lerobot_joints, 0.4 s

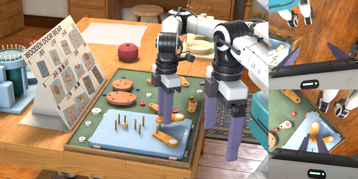R joints 88 51 -82 121 -88 96 -117, 380 -197 866, 0 0 -100, -11 99 0, 33. L joints 115 46 -83 115 117 -104 73, 357 179 1020, 0 0 -100, 0 100 0, 128. Torso joints 274. Camera 750 1000 1601, -19 -87 -45, -98 21 1
{"right_j1.pos": 87.8, "right_j2.pos": 51.3, "right_j3.pos": -82.2, "right_j4.pos": 121.1, "right_j5.pos": -87.8, "right_j6.pos": 95.8, "right_j7.pos": -116.6, "right_grip.pos": 26, "left_j1.pos": 114.8, "left_j2.pos": 45.9, "left_j3.pos": -83.3, "left_j4.pos": 115.0, "left_j5.pos": 116.7, "left_j6.pos": -104.1, "left_j7.pos": 73.5, "left_grip.pos": 100, "t1.pos": 274.3}

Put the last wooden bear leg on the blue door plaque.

{"right_j1.pos": 84.8, "right_j2.pos": 51.5, "right_j3.pos": -83.9, "right_j4.pos": 121.4, "right_j5.pos": -91.5, "right_j6.pos": 93.3, "right_j7.pos": -116.8, "right_grip.pos": 18, "left_j1.pos": 114.8, "left_j2.pos": 46.0, "left_j3.pos": -83.3, "left_j4.pos": 115.0, "left_j5.pos": 116.7, "left_j6.pos": -104.1, "left_j7.pos": 73.5, "left_grip.pos": 100, "t1.pos": 274.4}
